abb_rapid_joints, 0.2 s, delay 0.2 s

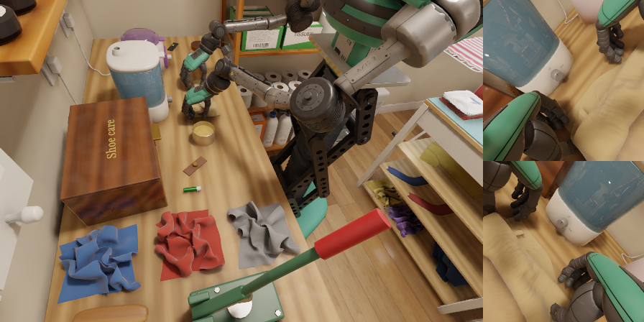R joints -7 28 -4 98 36 -52 -15, 424 -280 19, -1 -1 -100, 94 33 -1, 36, tips 14 21 124, 21 72 126, 4 72 126, -12 73 122, -27 75 109. L joints 42 8 -82 75 12 -58 62, 435 -101 18, -2 0 -100, -95 32 2, 26, tips 15 -27 125, 21 -68 126, 4 -68 125, -13 -68 122, -27 -70 109. Torso joints 440. Base. Camera 492 596 614, -21 -59 -78, -97 22 10
T_ROB_R: MoveAbsJ [-7.4,28.3,-4.5,97.9,35.8,-51.8,-14.9], vmax, fine, tool0;
T_ROB_R: g_MoveTo 35.6;
T_ROB_R: Set_thumb [14.3,21.4,124.1];
T_ROB_R: Set_index [21.5,72.0,125.7];
T_ROB_R: Set_middle [3.6,71.9,125.7];
T_ROB_R: Set_ring [-12.3,73.1,121.7];
T_ROB_R: Set_little [-27.4,75.2,109.0];
T_ROB_L: MoveAbsJ [41.9,8.2,-81.8,75.5,11.7,-57.9,61.8], vmax, fine, tool0;
T_ROB_L: g_MoveTo 26.0;
T_ROB_L: Set_thumb [15.0,-26.5,124.8];
T_ROB_L: Set_index [20.7,-67.6,125.7];
T_ROB_L: Set_middle [4.0,-67.5,125.2];
T_ROB_L: Set_ring [-12.6,-67.7,121.7];
T_ROB_L: Set_little [-27.3,-69.6,109.3];
Set_torso [439.9];
Set_base [0.0,0.0,0.0];

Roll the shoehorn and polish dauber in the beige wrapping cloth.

T_ROB_R: MoveAbsJ [-7.5,28.2,-4.5,97.6,36.0,-51.4,-15.1], vmax, fine, tool0;
T_ROB_R: g_MoveTo 35.9;
T_ROB_R: Set_thumb [14.9,20.7,124.3];
T_ROB_R: Set_index [21.4,72.1,125.6];
T_ROB_R: Set_middle [3.6,72.0,125.7];
T_ROB_R: Set_ring [-12.3,73.2,121.7];
T_ROB_R: Set_little [-27.3,75.2,109.0];
T_ROB_L: MoveAbsJ [41.9,8.1,-81.8,75.4,11.7,-57.9,61.8], vmax, fine, tool0;
T_ROB_L: g_MoveTo 26.1;
T_ROB_L: Set_thumb [15.1,-26.5,124.8];
T_ROB_L: Set_index [21.2,-66.9,125.1];
T_ROB_L: Set_middle [4.1,-67.6,125.2];
T_ROB_L: Set_ring [-12.6,-67.8,121.6];
T_ROB_L: Set_little [-27.3,-68.9,109.3];
Set_base [0.0,0.1,0.0];
